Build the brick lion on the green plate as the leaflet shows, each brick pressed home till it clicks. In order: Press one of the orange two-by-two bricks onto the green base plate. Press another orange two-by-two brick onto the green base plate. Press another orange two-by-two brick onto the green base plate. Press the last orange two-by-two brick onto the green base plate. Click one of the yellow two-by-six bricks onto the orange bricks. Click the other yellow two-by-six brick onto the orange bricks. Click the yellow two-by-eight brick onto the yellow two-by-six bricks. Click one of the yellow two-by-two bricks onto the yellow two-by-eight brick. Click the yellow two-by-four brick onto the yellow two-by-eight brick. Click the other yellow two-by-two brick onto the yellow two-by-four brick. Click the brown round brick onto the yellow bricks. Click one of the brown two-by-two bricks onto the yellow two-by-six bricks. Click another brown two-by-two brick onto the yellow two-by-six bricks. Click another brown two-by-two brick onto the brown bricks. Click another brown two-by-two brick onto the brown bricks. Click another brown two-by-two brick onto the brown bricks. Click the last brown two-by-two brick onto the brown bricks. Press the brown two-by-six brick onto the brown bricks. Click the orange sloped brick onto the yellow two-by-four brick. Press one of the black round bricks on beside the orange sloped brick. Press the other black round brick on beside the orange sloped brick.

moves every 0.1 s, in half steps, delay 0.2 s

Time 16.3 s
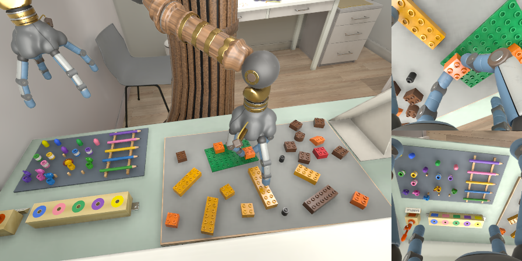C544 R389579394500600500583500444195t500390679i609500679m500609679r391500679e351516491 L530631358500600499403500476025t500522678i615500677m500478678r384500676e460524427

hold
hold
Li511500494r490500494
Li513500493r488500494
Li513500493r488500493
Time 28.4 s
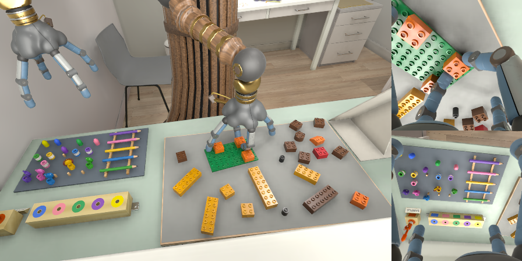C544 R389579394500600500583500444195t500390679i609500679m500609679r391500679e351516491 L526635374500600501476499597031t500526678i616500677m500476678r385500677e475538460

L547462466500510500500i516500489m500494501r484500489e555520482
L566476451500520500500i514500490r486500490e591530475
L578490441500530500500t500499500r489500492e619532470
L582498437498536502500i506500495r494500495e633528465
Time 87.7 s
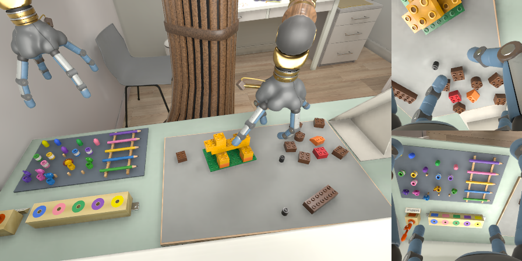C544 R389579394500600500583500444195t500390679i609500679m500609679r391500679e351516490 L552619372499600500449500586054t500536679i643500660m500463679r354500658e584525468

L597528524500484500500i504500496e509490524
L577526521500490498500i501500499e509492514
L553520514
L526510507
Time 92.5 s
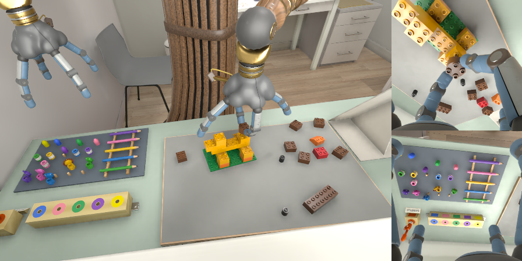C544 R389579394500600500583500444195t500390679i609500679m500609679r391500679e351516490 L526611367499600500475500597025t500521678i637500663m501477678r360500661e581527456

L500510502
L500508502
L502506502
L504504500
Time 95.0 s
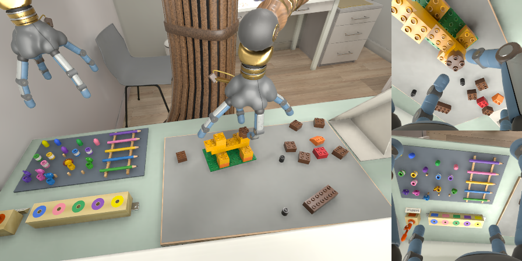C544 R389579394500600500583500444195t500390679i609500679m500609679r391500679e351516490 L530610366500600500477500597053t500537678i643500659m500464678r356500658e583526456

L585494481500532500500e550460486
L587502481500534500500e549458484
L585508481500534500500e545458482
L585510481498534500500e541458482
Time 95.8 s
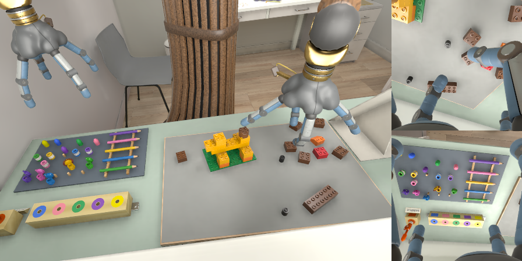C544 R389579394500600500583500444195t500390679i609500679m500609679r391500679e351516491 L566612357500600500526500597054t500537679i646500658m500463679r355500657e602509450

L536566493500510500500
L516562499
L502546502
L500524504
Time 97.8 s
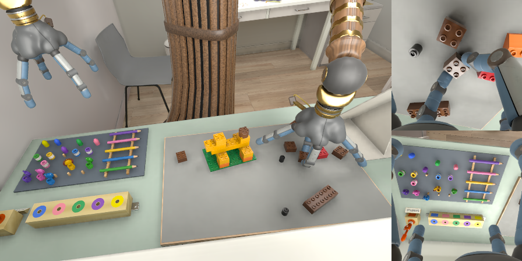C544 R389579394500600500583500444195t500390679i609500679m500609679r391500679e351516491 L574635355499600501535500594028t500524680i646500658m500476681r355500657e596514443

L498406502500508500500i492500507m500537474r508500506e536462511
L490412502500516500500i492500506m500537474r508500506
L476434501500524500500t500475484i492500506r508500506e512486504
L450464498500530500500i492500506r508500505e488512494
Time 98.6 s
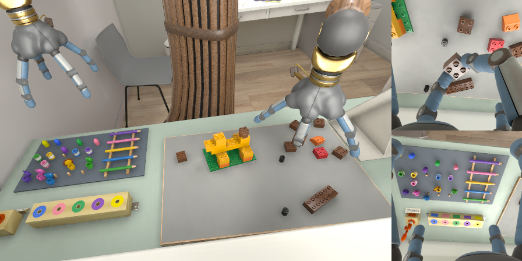C544 R389579394500600500583500444195t500390679i609500679m500609679r391500679e351516491 L559613354500600500562500578025t500522678i627500672m500478679r372500670e602508443

L408510499500536502500i495500502r509500504
L408508499500536502500
L410508497500538500500i495500502r504500502
L410510497498538500500i494500502
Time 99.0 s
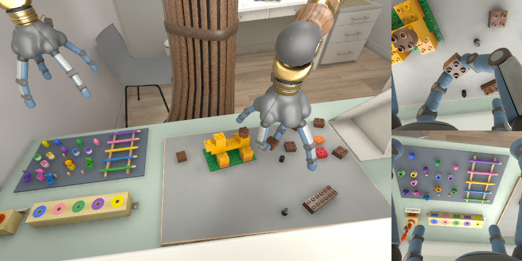C544 R390579394500600500583500444195t500390679i609500679m500609679r391500679e351516491 L539615353500600501581500558025t500522678i621500674m500478679r382500676e597510433

L410510499498536500500
L408510499500534502500
L410514499500530502500e456512442
L432522505500518500500
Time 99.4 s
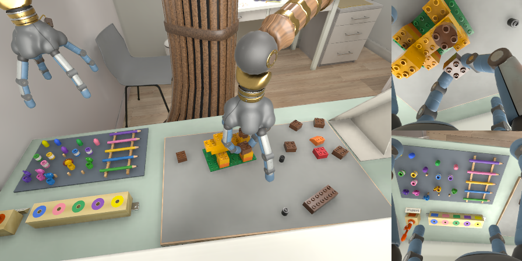C544 R389579394500600500583500444195t500390679i609500679m500609679r391500679e351516491 L522618352500600500593500536025t500522678i616500676m500478679r384500677e592511424

L460524509
L482516509498502500500
hold
hold
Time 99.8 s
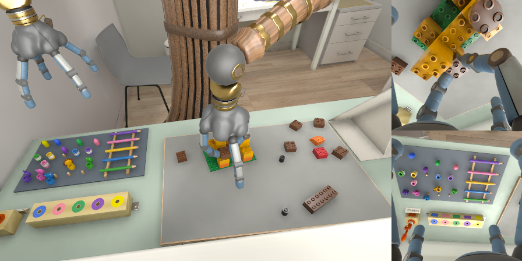C544 R389579393500600500583500444195t500390679i609500679m500609679r391500679e351516491 L509623353500600501597499526025t500522678i615500677m500478679r384500677e584514415

hold
L502502504500498502500
L504504506500498504500
L502506506
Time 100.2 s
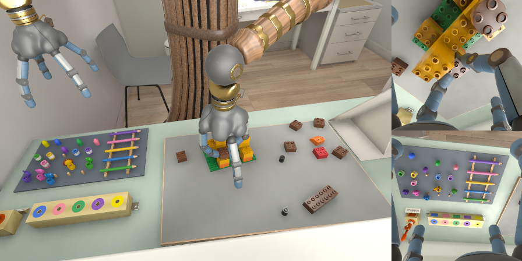C544 R390579394500600500583500444195t500390679i609500679m500609679r391500679e351516491 L509623353500600500597500525025t500522678i615500677m500478679r384500677e584515416

L500504504
L496502504
L492500504
L496498504
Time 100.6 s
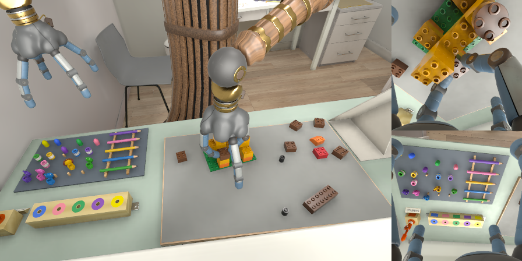C544 R390579394500600500583500444195t500390679i609500679m500609679r391500679e351516491 L509625354498600500597501526024t500522678i615500677m500478679r384500677e584515417

L502498504
L502500502
L500504500
L500510500
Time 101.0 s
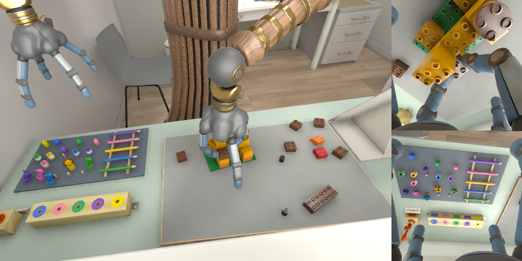C544 R389579394500600500583500444195t500390679i609500679m500609679r391500679e351516491 L509625354498600500597501526024t500522678i615500677m500478679r384500677e584515417

L500516502
hold
L500510502
hold
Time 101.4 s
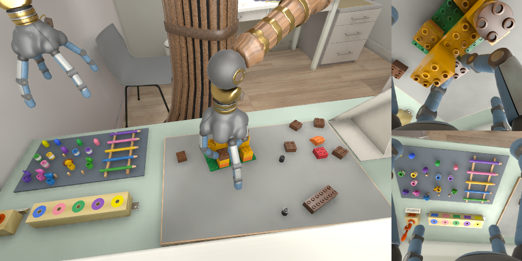C544 R389579394500600500583500444195t500390679i609500679m500609679r391500679e351516491 L509626354498600500597501526024t500522678i615500677m501478678r384500677e583516417

hold
L500506502t500487493m500520489
L500502502t500499500m500501500
L500500502t500501500m500499500
Lt500501500m500499500
L500500502t500502499m500499499
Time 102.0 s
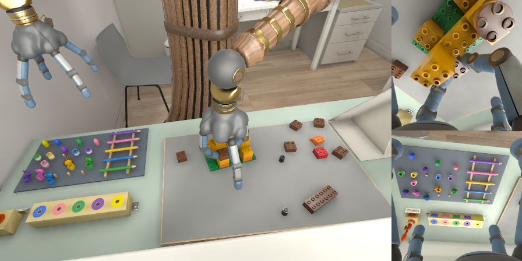C544 R389579394500600500583500444195t500390679i609500679m500609679r391500679e351516490 L509626354498600501597501526028t500523678i615500677m501476679r384500677e583516417

L500492502t500503499i502500499m500498499r498500499
L500474504t500510500i514500493m499490499r486500492
L498452504t500512501i517500491m499486500r483500491
L494432504t500509501i521500488m499489500r483500490
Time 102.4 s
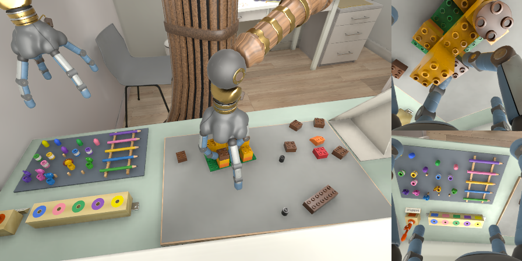C544 R389579393500600500583500444195t500390679i609500679m500609679r391500679e351516491 L509624354498600500597501526035t500528677i618500675m501473678r381500675e584515417

L486422505i514500490m500495501r485500490e513478483
L462436511i512500491r487500490e497490476
L439458518i509500493r490500492e473508475
L415484525502500498500r494500495e451526474
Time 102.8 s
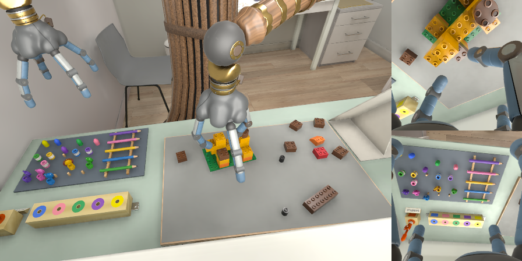C544 R390579394500600500583500444195t500390679i609500679m500609679r391500679e351516491 L507610354498600500597501526054t500537678i638500664m500463679r363500664e587512417

L403506530500498498500e435534472
L399526532
L407540528r499500499
L429560523500500500500
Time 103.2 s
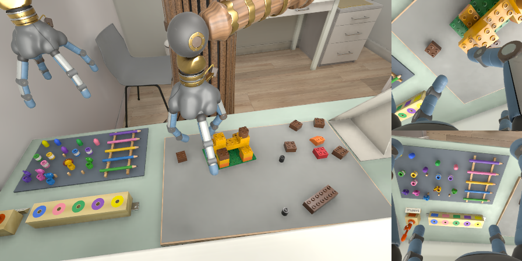C544 R389579394500600500583500444195t500390679i609500679m500609679r391500679e351516491 L488609359499600501596500527054t500537678i646500658m500463679r355500658e579516412

L453574516e436542514
L478570509e449542534
L494554506e467528529
L502528504e486512511
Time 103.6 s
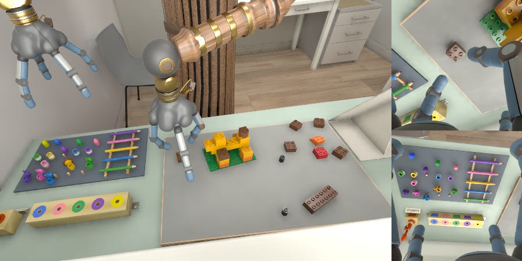C544 R389579394500600500583500444195t500390679i609500679m500609679r391500679e351516491 L474623363500600501596500527054t500537678i646500658m500463679r354500657e564525411

L500508502
hold
hold
L500514504t500498501m500503500
L500530506t500496501m500505500
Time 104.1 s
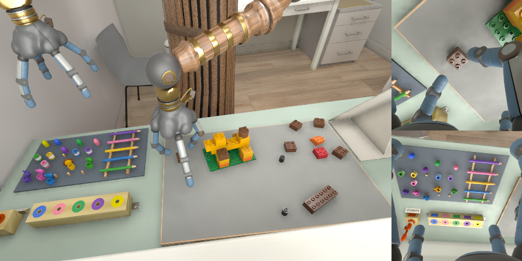C544 R389579394500600500583500444195t500390679i609500679m500609679r391500679e351516491 L474629363500600501596500527054t500537678i646500658m500463679r354500657e560529415

L500532504t500495500m500505500e480512511
L500526502t500494500m500506500e479516517
L500514504t500494500m500506500e481516519
L500504502t500495500m500506500e485512517
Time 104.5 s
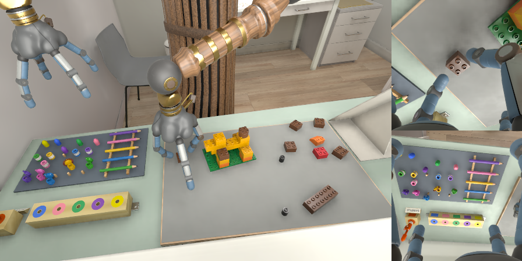C544 R389579394500600500583500444195t500390679i609500679m500609679r391500679e351516491 L474634363500600501596500527047t500533679i646500658m500467679r354500657e558530417

L500500502t500494500m500506500e488508510
Lt500494500m500506500
Lt500494500m500506500
L500494502m500503499
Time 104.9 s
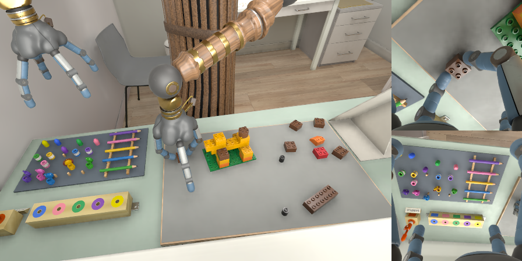C544 R389579394500600500583500444195t500390679i609500679m500609679r391500679e351516491 L474636364499600501596500527032t500525679i646500658m500474679r354500657e555533421

L500478504t500490494i498500501m500515492r503500503
L504458504t500481488i495500504m500529482r507500506
L518436507t500474482i492500507m500538473r508500506
L536422513t500475484i492500506r508500506
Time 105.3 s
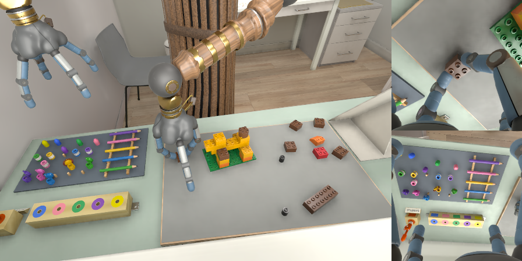C544 R389579394500600500583500444195t500390679i609500679m500609679r391500679e351516491 L474634364500600501596500527027t500523680i645500658m500476680r354500658e556533421

L555422520i492500506m500538474r508500506e564470504
L569430523500502500500i491500507r508500505
L579440525i496500503r508500505
L581452527r508500505
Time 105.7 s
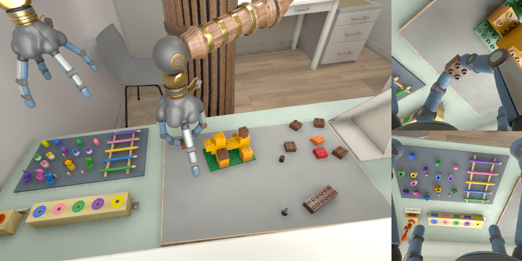C544 R389579394500600500583500444195t500390679i609500679m500609679r391500679e351516491 L481619366499600500596501527025t500521678i634500667m500477679r364500665e568528422

L573474523r508500505
L561500518502502498500i499500500r508500505
L540534510i499500500r509500504
L524558503r508500504
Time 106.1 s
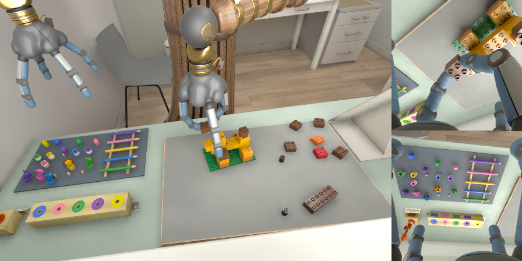C544 R390579394500600500583500444195t500390679i609500679m500609679r391500679e351516491 L498609371499600499597501526025t500521678i630500671m500477679r373500671e584520429

L508560502502500500500i496500502r506500503e488510496
L502546500i493500504e486508493
L500524500
L502506502i494500503
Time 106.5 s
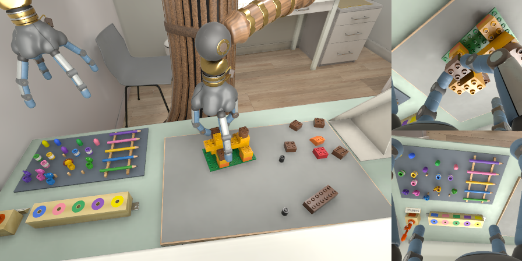C544 R389579394500600500583500444195t500390679i609500679m500609679r391500679e351516491 L504621372500600501597500525025t500521678i627500672m500477679r383500677e585520430

hold
hold
L500500500498500502500i497500501
L500502498
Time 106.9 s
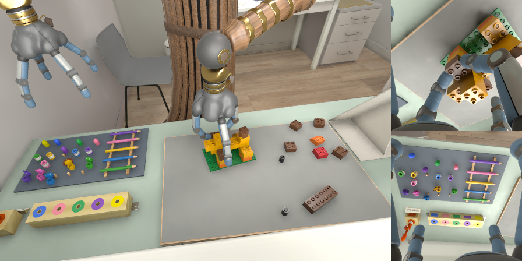C544 R390579394500600500583500444195t500390679i609500679m500609679r391500679e351516491 L504623372500600501597500525025t500521678i620500676m500477679r384500677e584520430

L500504500500500502500
L498504502t500476485i498500501
L504502502
L508498502
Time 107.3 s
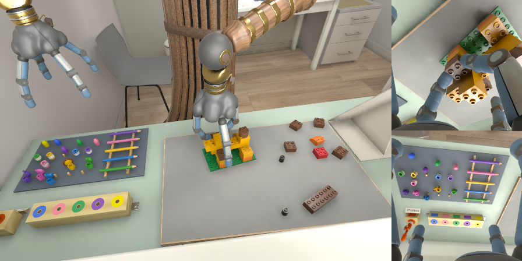C544 R390579394500600500583500444195t500390679i609500679m500609679r391500679e351516491 L504624371498600500597501525025t500521678i617500677m500477679r384500677e584520431

L504498500
L496498500
L496502502
L500504504
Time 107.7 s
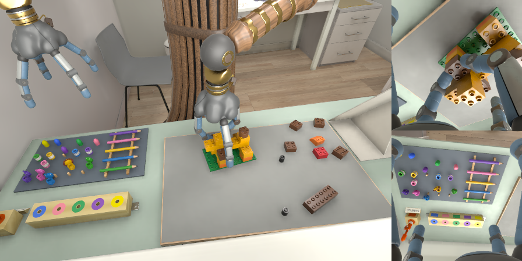C544 R389579394500600500583500444195t500390679i609500679m500609679r391500679e351516491 L505624371498600500597502525025t500521678i616500677m500477679r384500677e585520431

L500510504
L500516504
hold
hold
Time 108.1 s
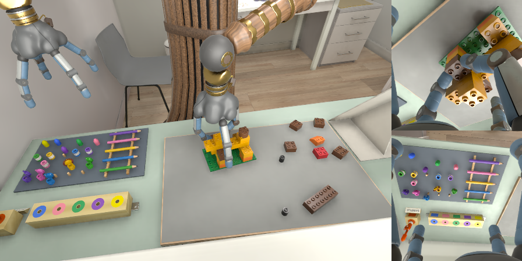C544 R389579394500600500583500444195t500390679i609500679m500609679r391500679e351516491 L505625371498600500597502525024t500521678i615500677m500477679r384500677e584520431

L500510504
hold
Lt500482490m500530482
L500506504t500494497m500511495
L500502504t500501500m500500501
L500500504t500501500m500499500
Lt500501500m500498500
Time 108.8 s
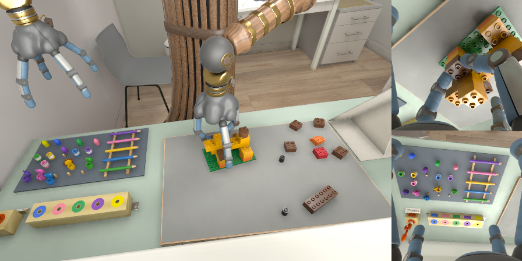C544 R389579394500600500583500444195t500390679i609500679m500609679r391500679e351516490 L505625371498600500597502525026t500522678i615500677m500476679r384500677e584521431

L500498504t500502500m500498499
L500492504t500506499i506500497m500495499r494500497
L500474502t500513500i517500491m500489499r484500491
L502452502i520500488m500490500r483500491
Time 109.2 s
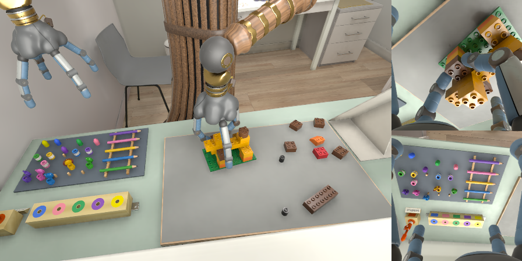C544 R390579393500600500583500444195t500390679i609500679m500609679r391500679e351516491 L505625371498600500597502525031t500524678i616500677m500473679r384500677e584521431

L506430502i520500487r484500490e524478493
L518420501500502500500i515500489r485500490e534472493
L542432498500506500500i511500492r487500490e542464498
L566456498500510500500i506500495
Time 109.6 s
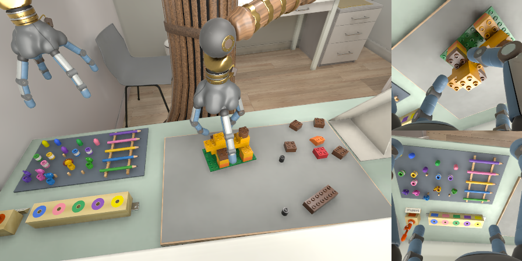C544 R389579394500600500583500444195t500390679i609500679m500609679r391500679e351516491 L506614371498600500597502525053t500536678i637500665m500464679r366500667e588518431

L590480497502514500500
L604498496502514498500i502500498r498500498e545462534
L610508494500514498500e530482555
L608510496500516500500e519496567
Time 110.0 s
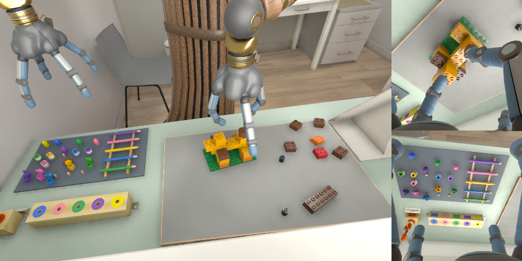C544 R390579394500600500583500444195t500390679i609500679m500609679r391500679e351516491 L522606370499600500599501516054t500537678i644500660m500463679r355500659e599508433

L608512496500516500500e509504568
L608514496500514498500e508500554
L604524494500514498500e502504544
L594536494498512498500e493510534
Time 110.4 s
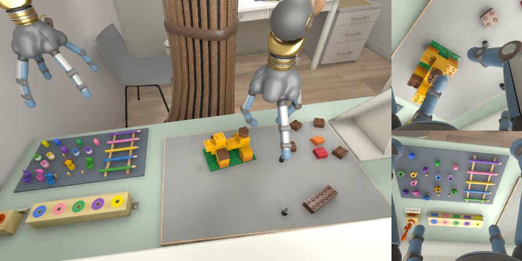C544 R389579394500600500583500444195t500390679i609500679m500609679r391500679e351516491 L549609368499600501600501503054t500537678i644500659m500463679r354500658e605506450

L572554497498508498500e489514516
L548568500
L524566501500502498500
L506554502
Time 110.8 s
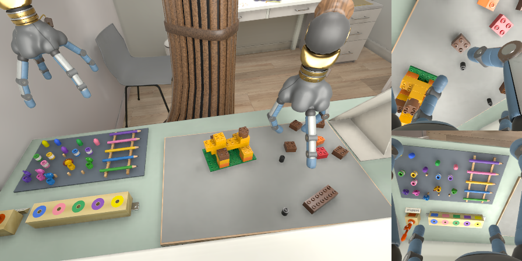C544 R390579394500600500583500444195t500390679i609500679m500609679r391500679e351516491 L565619367499600501600501497054t500537678i644500659m500463679r354500658e604507455

L498530504
hold
hold
hold
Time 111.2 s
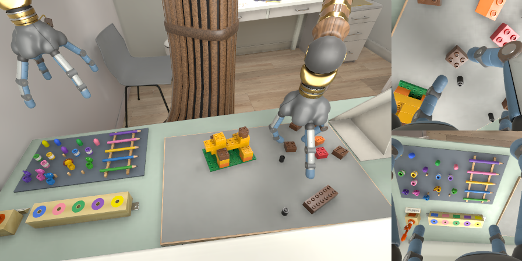C544 R389579393500600500583500444195t500390679i609500679m500609679r391500679e351516491 L567629367500600501600500496054t500537678i644500659m500463679r354500658e600510453

L500514502t500498500i502500498m500502500
L500530502t500496500m500505500
L498532502
L500526502t500496500m500505500
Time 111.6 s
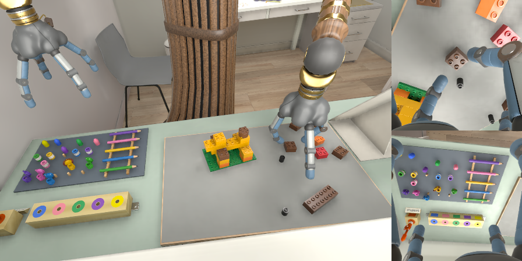C544 R390579394500600500583500444195t500390679i609500679m500609679r391500679e351516491 L567632367500600501600500496051t500535678i643500660m500465679r354500658e599512452

L500514502t500496500m500505500
L500504502t500496500m500505500
Lt500496500m500505500
L500500502t500496500m500505500
